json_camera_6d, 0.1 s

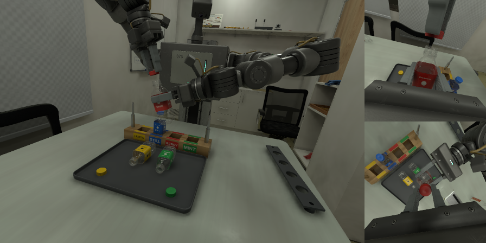R -88 -161 529, 24 94 22, 71 -2 -70, 30. L -75 -76 552, -92 15 36, 30 -29 91, 45. Base. Camera 370, 9 -94 -33
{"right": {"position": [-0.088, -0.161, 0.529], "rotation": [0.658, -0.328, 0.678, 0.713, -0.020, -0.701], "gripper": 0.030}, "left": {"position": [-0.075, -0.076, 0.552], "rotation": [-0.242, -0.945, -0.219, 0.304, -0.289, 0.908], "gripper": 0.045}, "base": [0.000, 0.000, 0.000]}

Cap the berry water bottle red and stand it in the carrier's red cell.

{"right": {"position": [-0.088, -0.158, 0.532], "rotation": [0.658, -0.328, 0.678, 0.713, -0.020, -0.701], "gripper": 0.000}, "left": {"position": [-0.075, -0.076, 0.552], "rotation": [-0.242, -0.945, -0.220, 0.303, -0.289, 0.908], "gripper": 0.043}, "base": [0.000, 0.000, 0.000]}
